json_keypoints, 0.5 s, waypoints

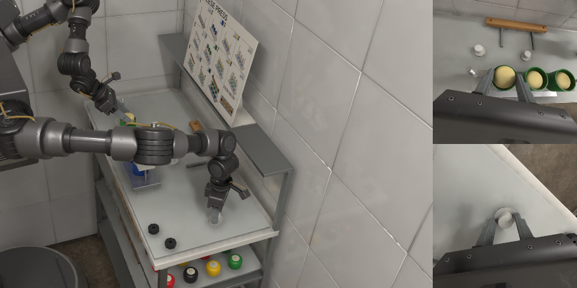R 608 -477 41, 0 0 -100, -70 -72 0, 41. L 474 -16 166, 66 -17 -74, -25 -97 0, 46. Base. Camera -50 -1458 1219, 43 67 -60, 88 -47 9
{"right": {"points": [608.0, -477.0, 160.6, 629.2, -454.7, 40.7, 586.6, -498.4, 40.5]}, "left": {"points": [395.8, 4.7, 254.2, 466.2, -47.6, 165.9, 482.7, 16.5, 165.9]}, "base": [0.0, 0.0, 0.000]}

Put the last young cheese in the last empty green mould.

{"right": {"points": [607.2, -476.3, 158.1, 628.7, -454.1, 38.2, 586.1, -497.8, 38.1]}, "left": {"points": [394.7, 5.1, 251.8, 465.9, -46.2, 164.0, 481.7, 15.6, 163.9]}}
